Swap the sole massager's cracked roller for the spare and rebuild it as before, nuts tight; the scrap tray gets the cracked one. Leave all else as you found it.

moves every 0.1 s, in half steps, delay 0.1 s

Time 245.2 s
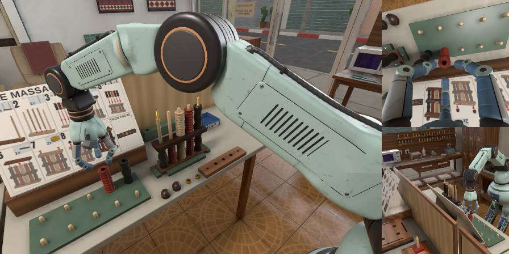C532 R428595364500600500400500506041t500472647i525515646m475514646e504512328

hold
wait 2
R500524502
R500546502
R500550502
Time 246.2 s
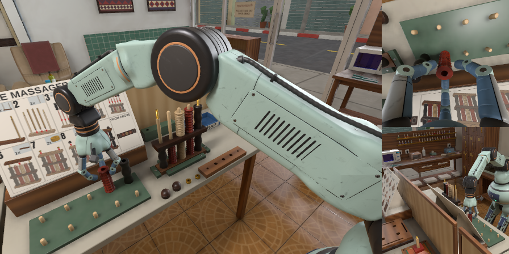C532 R428607364500600500400500506041t500472647i525515646m475514646e502517329

hold
hold
Rt500505500i496498500m504498500
R500500500
R500502500t500505500i496498500m504498500
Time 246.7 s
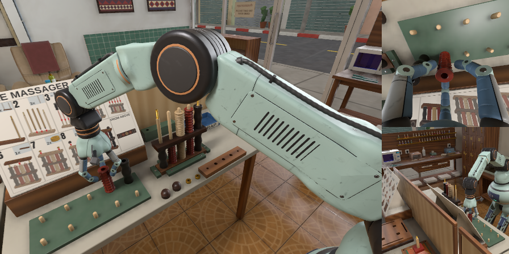C532 R428608364500600500400500506039t500473647i524514646m476514646e502517329

Rt500505500i496497500m504498500
Ri496497500m504498500
Rt500502499i497498499m503498499
Rt500507497i491495496m509495496
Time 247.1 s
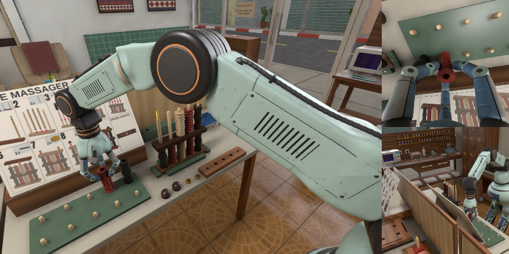C532 R428608364500600500400500506030t500478647i520512647m480512647e502517329

Rt500512494i485492492m515491492
Rt500513494i485491492m516491492
hold
hold
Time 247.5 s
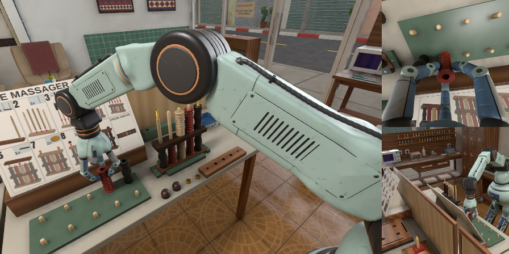C532 R428608364500600500400500506028t500479646i519512646m481511646e502517329

R500490500
R500476500
R500458500
R500442500
R500420502
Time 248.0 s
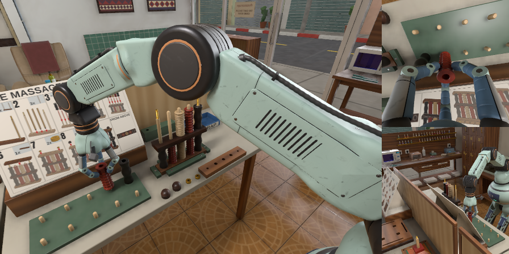C532 R428603364500600500400500506028t500479646i519511646m481511646e503515329

R505402503
R514390510
R525386517
R536392525
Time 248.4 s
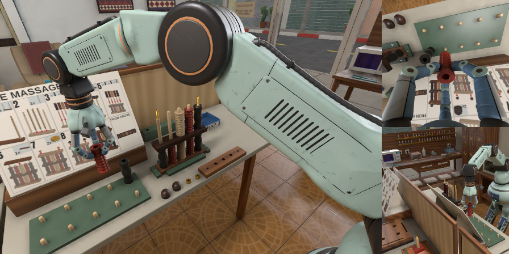C532 R429583365499600500400499506028t500479646i519511646m481511646e507509327

R547398533
R559408540
R570416546
R578426551
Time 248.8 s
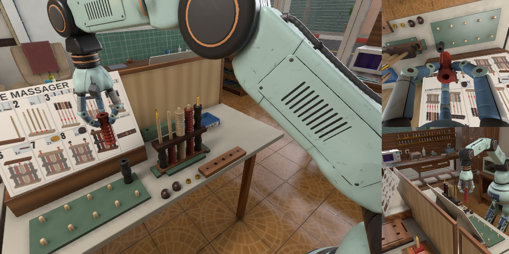C532 R439561372499600500400499506028t500479646i519511646m481511646e515500328

R585434554
R590444557500502498500
R592450561
R592460561
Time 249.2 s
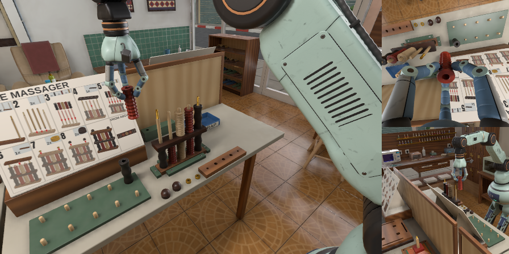C532 R460545385499600500400499507028t500479646i519511646m481511646e529490331

R588472558
R570496546
R549518531
R527534516
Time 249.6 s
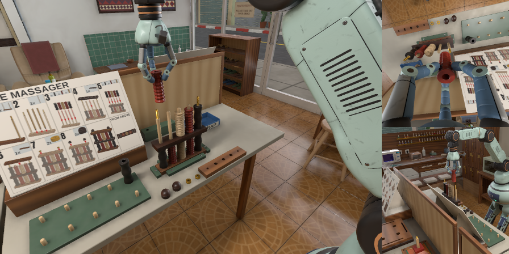C532 R477542396500600500400500507028t500479646i519511646m481511646e536487333

R509538507
R500524502
R500510500
hold
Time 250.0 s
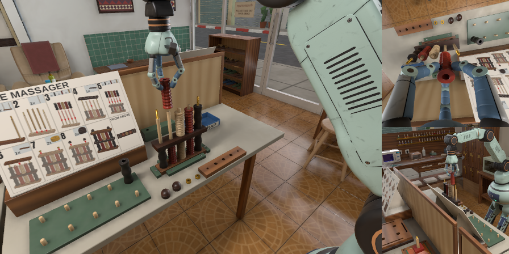C532 R479548398500600500400500507028t500479646i519511646m481511646e537486333

hold
hold
R500502500
R502506498500500502500
R502510498501500504500
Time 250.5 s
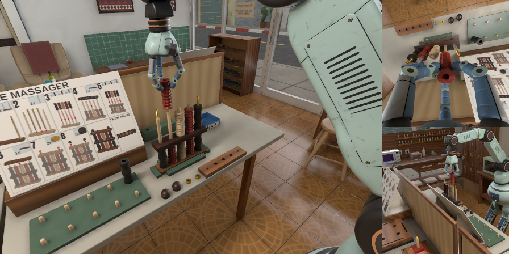C532 R479548398500600500400500507028t500479646i519511646m481511646e537486333

R502512498
R502512498500500502500
R502510500
R502510500
